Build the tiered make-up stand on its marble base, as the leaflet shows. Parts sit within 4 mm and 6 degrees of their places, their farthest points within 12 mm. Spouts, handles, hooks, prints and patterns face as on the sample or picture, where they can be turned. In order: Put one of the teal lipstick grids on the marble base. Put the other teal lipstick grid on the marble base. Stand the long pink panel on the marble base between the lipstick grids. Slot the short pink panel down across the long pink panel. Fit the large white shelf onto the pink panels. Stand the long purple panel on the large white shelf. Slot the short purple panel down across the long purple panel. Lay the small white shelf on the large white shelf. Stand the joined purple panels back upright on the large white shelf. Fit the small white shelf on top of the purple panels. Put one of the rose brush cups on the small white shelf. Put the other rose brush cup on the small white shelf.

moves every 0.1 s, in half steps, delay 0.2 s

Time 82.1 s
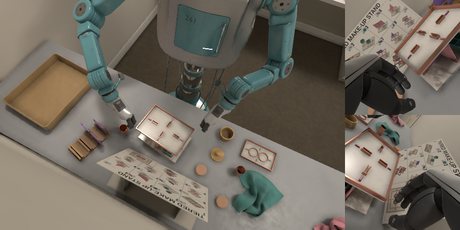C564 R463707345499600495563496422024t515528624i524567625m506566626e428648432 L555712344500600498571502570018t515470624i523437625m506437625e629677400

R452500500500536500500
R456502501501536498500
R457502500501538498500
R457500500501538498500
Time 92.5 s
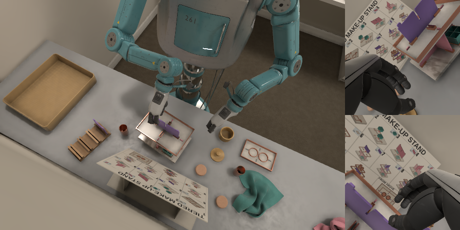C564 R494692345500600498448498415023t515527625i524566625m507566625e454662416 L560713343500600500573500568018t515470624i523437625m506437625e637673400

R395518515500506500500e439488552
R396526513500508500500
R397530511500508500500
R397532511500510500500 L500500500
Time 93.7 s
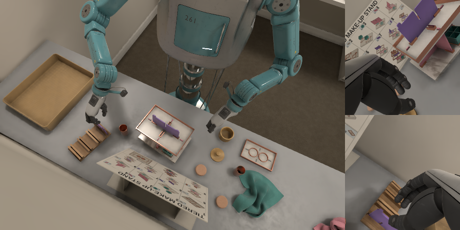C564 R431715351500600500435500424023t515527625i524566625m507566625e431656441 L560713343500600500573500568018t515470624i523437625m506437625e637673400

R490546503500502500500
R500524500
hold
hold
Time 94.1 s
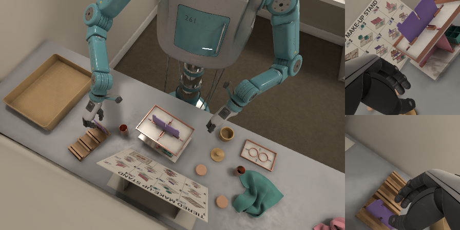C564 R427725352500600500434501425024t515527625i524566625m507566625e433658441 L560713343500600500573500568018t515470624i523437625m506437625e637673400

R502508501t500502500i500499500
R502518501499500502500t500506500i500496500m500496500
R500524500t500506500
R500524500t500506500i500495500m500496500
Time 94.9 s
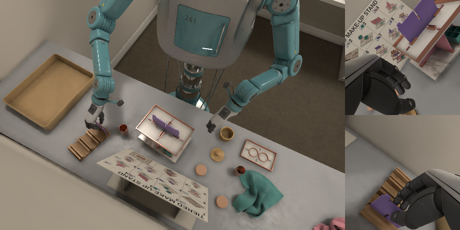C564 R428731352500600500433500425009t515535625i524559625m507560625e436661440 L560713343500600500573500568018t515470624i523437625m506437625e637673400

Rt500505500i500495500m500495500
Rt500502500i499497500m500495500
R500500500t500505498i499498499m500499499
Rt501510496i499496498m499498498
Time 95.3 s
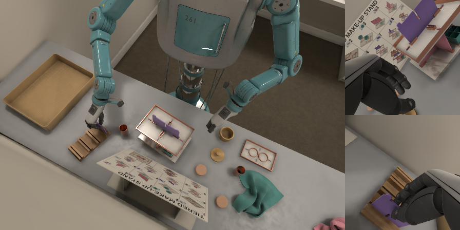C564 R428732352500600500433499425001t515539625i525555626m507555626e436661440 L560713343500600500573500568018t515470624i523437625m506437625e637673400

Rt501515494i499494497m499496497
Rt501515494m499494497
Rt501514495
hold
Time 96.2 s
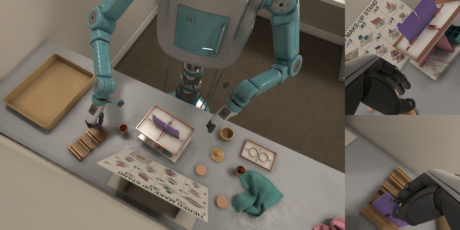C564 R428729352500600500433499425000t515541624i525555625m506555625e435660441 L560713343500600500573500568018t515470624i523437625m506437625e637673400

R514426498500478500500e465462513
R525414497500470500500e465458513
R536416495501466498500
R545426494501464498500
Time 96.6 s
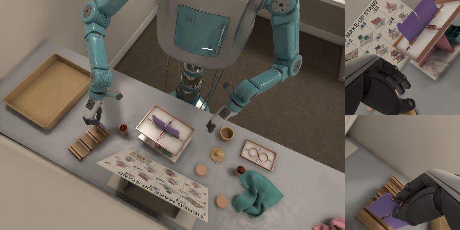C564 R430715351499600499443499418000t515541624i525555625m506555625e428653443 L560713343500600500573500568018t515470624i523437625m506437625e637673400

R548438494500464500500
R551446494500462500500
R555452492501462498500
R556458490501464498500
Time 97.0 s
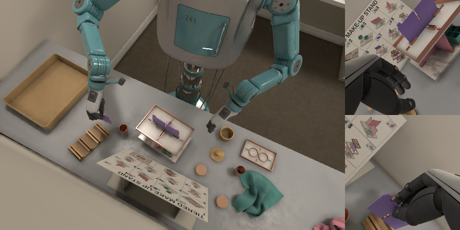C564 R439700351499600499466499406000t515541624i525555625m506555625e424647443 L560713343500600500573500568018t515470624i523437625m506437625e637673400

R556462490500464500500
R557466491500462500500
R557470491500462500500
R557472491500464500500
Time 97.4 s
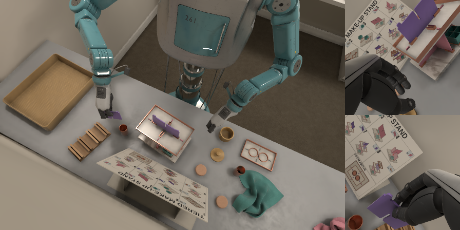C564 R450692349500600499490499400000t515541624i525555625m506555625e424645441 L560713343500600500573500568018t515470624i523437625m506437625e637673400

R560472491501464498500t501513496i498493498
R560474491501464498500
R560474491500462500500
R560474491500462500500
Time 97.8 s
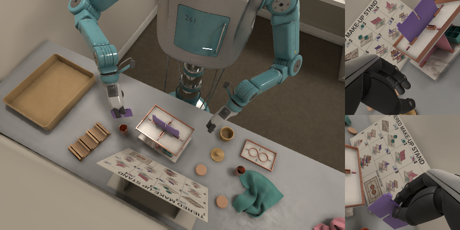C564 R464685347500600500521500402000t515541624i524555625m506555625e425644434 L560713343500600500573500568018t515470624i523437625m506437625e637673400

R562474492501464498500
R563474491501464498500
R569474490498464499500
R571476490498464499500e522490452
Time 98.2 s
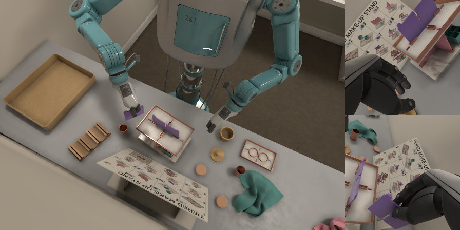C564 R476680346500600500544500410000t515541625i524555626m506555625e427643428 L560713343500600500573500568018t515470624i523437625m506437625e637673400

R578480487500464500500
R583490488500464500500
R581516490500466500500
R570538491501470498500
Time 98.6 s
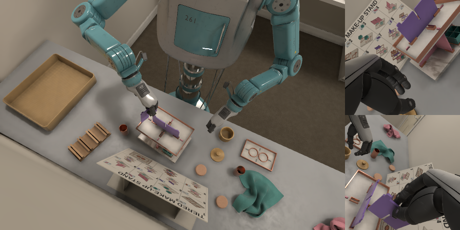C564 R494675343500600499570500428000t515541625i524555626m506555625e435641414 L560713344500600500573500568018t515470624i523437625m506437625e637673400

R543548493501480498500
R515546497500490500500
R502528501
R499510502
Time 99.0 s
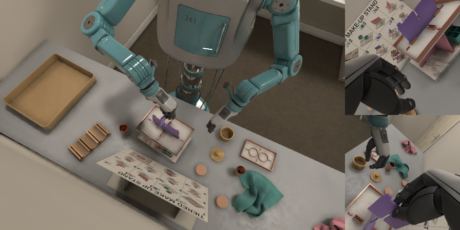C564 R506681342500600500581500442000t515541625i524555626m506555625e442644410 L560713343500600500573500568018t515470624i523437625m506437625e637673400

hold
hold
R498502499500502497500
R497506500499504494500
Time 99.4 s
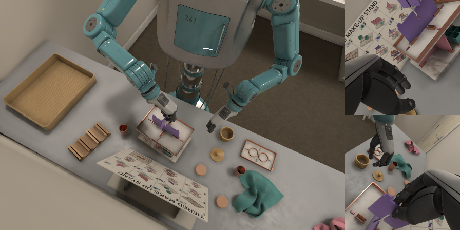C564 R506685342500600500582500443000t515541625i524555626m506555625e442646410 L560713343500600500573500568018t515470624i523437625m506437625e637673400

R497510500499506494500
R497510500
R498510499500502497500
R500514500t502513495i498492497
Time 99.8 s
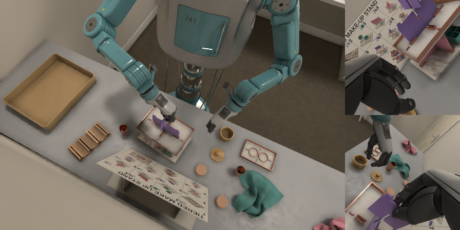C564 R506687342503600500580497441000t515541625i524555626m506555625e442647412 L560713343500600500573500568018t515470624i523437625m506437625e637673400

R500518500
R500522500
R499528502
R499532502
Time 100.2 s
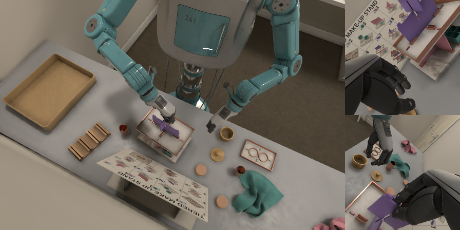C564 R506690342505600499580496440000t515541624i524554626m506555625e442649413 L560713344500600500573500568018t515470624i523437625m506437625e637673400

R499532502
R500532500
R500534500
R499534502
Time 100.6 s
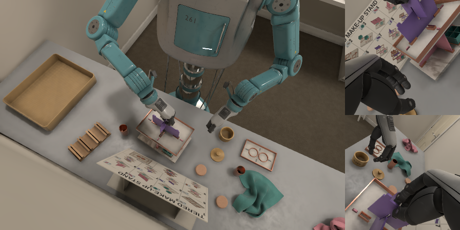C564 R506695342505600499580496440000t515541624i524554626m506555625e443651414 L560713344500600500573500568018t515470624i523437625m506437625e637673400

R499524502
hold
hold
hold
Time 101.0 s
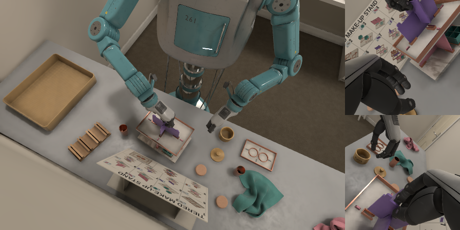C564 R506699342505600499580496440000t515541624i524554626m506555625e444653414 L560713343500600500573500568018t515470624i523437625m506437625e637673400

R500500500500500500500
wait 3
R500502500t501508497i499495498m500496498
R500504500t500501500i500499500m500499500
Rt500499500i500501500m500501500
R499504502t500499500i500502500m500502500
R499502502t500499500i500503500m500503500
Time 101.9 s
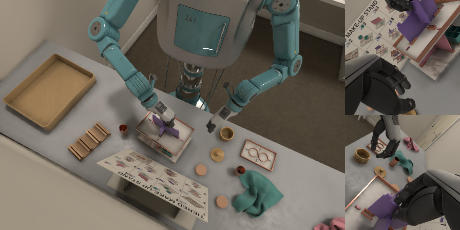C564 R506699342505600499580496440000t515540625i524554626m506555625e444653414 L560713343500600500573500568018t515470624i523437625m506437625e637673400

R499496502t500498500i500503500m500503500
R500490500t500492500i500507500m500507500
R500488497
R494492488500498503500m500503500
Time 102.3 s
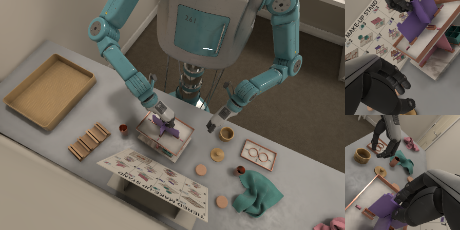C564 R506699342504600499580496440005t515538625i525557626m506558625e444653415 L560713343500600500573500568018t515470624i523437625m506437625e637673400

R489496479501496506500i499502500
R486500476501494506500
R487502477501494506500
R491500485500496503500
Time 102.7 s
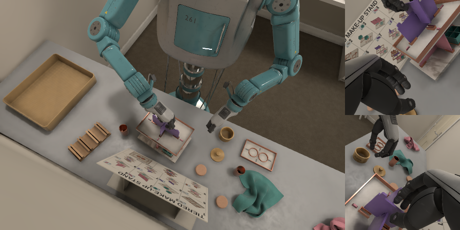C564 R504698339502600500581498442017t515531625i524563626m506563625e445651411 L560713343500600500573500568018t515470624i523437625m506437625e637673400

hold
hold
hold
R500504500t500506500i500494500m500496501
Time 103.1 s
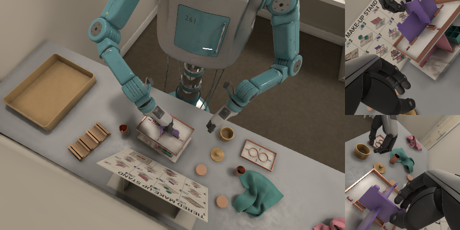C564 R502698337500600500583500444017t515531625i523564626m506563625e446650410 L560713343500600500573500568018t515470624i523437625m506437625e637673400

R500508500
R502508501t500506500i500494500m500495500
R502508501t500506500i500494500m500494500
Rt500506500i500494500m500494500
Rt500506500i500494500m500494500
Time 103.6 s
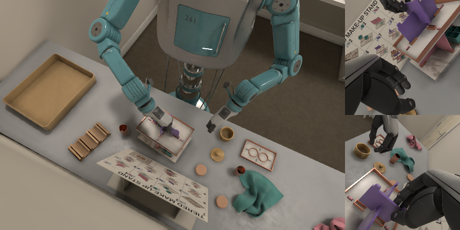C564 R502699337500600500583500444007t515536625i524558626m506559626e446650410 L560713343500600500573500568018t515470624i523437625m506437625e637673400

Rt501505499i500497499m500498499
Rt501512495i499494497m500496497
Rt502519492i498491496m499493495
Rt502520491i497490495m499491495
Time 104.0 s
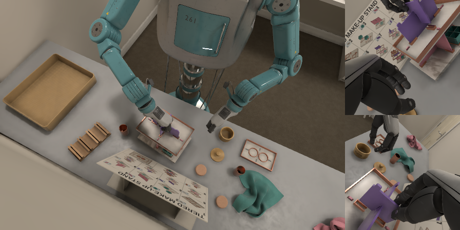C564 R503699337500600500583500444001t515539626i524554627m507555626e446650410 L560713343500600500573500568018t515470624i523437625m506437625e637673400

hold
Rt502518493i497490496
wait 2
R498502499
R498506499500502500500
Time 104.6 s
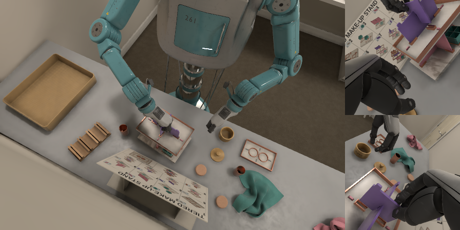C564 R503700337500600500583500444000t515541624i524554626m506555625e446651410 L560713343500600500573500568018t515470624i523437625m506437625e637673400

R499510502500504500500
R500514503500504500500
R500516503
R499518502
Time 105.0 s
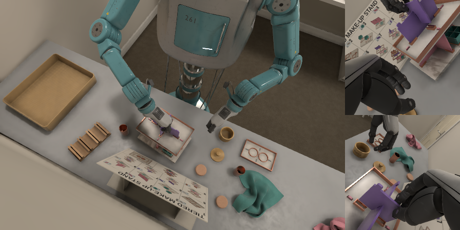C564 R502700336501600500582499443000t515541624i524554626m506555625e446651411 L560713343500600500573500568018t515470624i523437625m506437625e637673400

R499518502
R500518503
R500518503
R500518503
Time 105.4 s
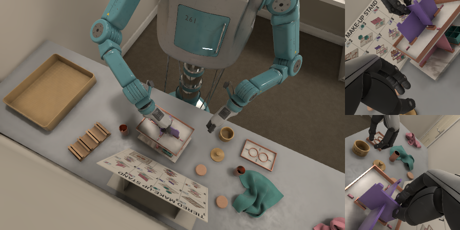C564 R502703336501600499581499442000t515541624i524554626m506555625e447652411 L560713343500600500573500568018t515470624i523437625m506437625e637673400

R500518503
R500518503502500501500
R500516503
R499514502
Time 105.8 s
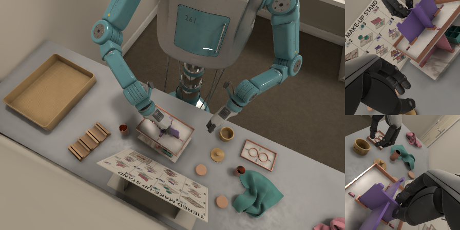C564 R502705336501600499581499442000t515541624i524554626m506555625e447653411 L560713343500600500573500568018t515470624i523437625m506437625e637673400

hold
hold
R498514503
R499518504497500500500
R501522506496500502500
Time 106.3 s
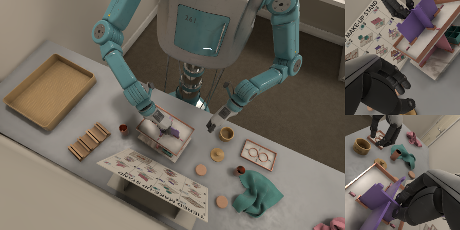C564 R502706336501600500581499442000t515540624i524554626m506554625e448653411 L560713344500600500573500568018t515470624i523437625m506437625e637673400

R501526506495500504500
R499528504496502502500
R498528506499500502500
hold
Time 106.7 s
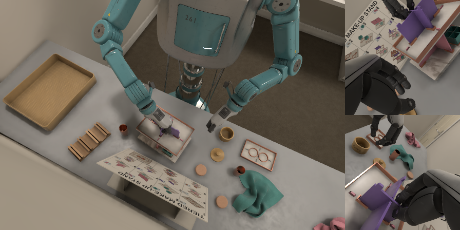C564 R503706337500600495581497441000t515540624i524553625m506554625e447654413 L560713344500600499573500568018t515470624i523437625m506437625e637673400

R498526503503500502500
hold
hold
Rt502513496i499494498m500495498
